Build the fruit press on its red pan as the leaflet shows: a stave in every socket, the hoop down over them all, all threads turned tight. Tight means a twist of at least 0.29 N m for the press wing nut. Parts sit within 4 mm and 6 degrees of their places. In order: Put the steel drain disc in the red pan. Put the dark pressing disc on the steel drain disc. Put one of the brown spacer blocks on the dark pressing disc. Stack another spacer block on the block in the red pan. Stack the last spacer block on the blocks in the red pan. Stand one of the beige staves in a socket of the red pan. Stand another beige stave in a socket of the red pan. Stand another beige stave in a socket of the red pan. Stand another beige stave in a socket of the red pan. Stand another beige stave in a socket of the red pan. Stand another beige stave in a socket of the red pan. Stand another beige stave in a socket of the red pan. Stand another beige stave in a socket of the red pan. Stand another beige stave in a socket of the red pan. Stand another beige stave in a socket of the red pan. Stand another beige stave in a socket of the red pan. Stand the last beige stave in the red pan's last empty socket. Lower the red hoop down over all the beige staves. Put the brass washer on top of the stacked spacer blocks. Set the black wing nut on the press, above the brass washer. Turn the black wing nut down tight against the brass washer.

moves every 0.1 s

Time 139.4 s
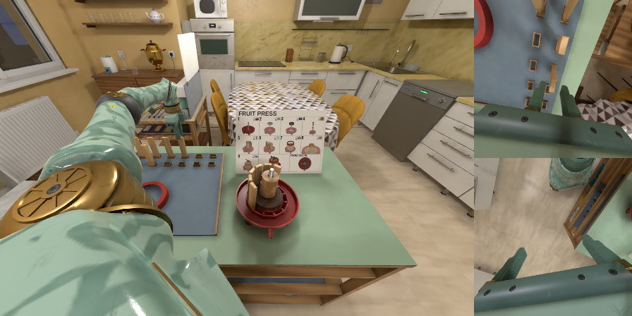C540 R604549226501600499436501577110e607515156 L431606416500600500501500600030e427541344 E550540

L500517500
L500511500
L500505500
L500501500
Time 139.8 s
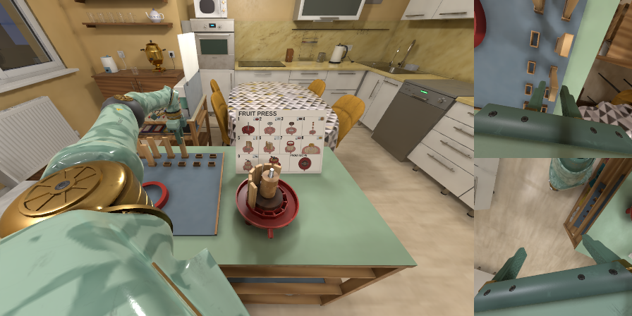C540 R604549225501600499436501577110e607515156 L431612416500600500501500600030e428543344 E550540

hold
L500500499500501500470
hold
hold
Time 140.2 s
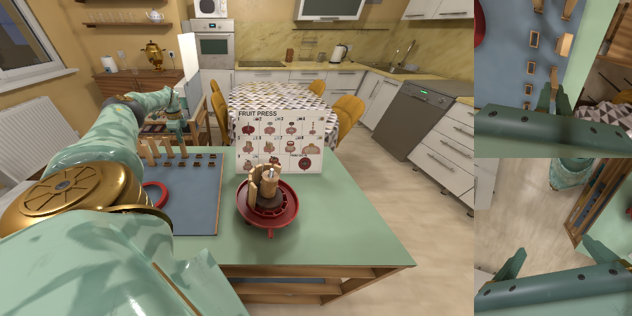C540 R604549225501600499436501577110e607515156 L432612416500600500502500600011e428543344 E550540

hold
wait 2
L500493500
L501485499
L509477494500503500500
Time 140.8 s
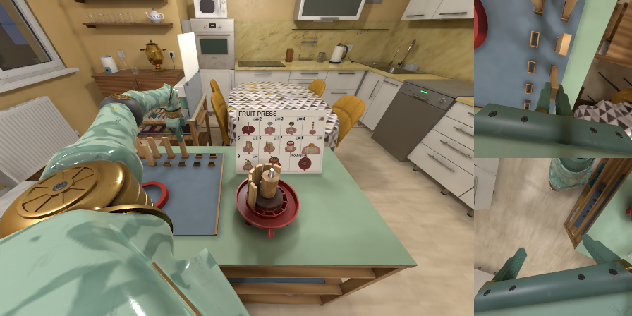C540 R604549225501600499436501577110e607515156 L432609416500600500502500600011e427542344 E550540

L519472487499507500500
L530473480499511500500
L540478474499515499500
L544481472499517499500
